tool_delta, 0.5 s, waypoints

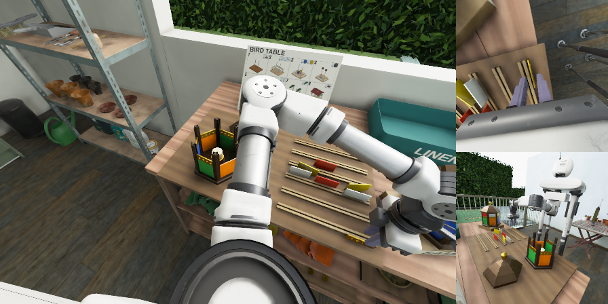R 375 504 145, 0 100 -1, -41 0 -91, 20. Base. Camera 577, 0 75 66, 100 0 0

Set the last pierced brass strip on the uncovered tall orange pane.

R497499534501500500500 B500500500
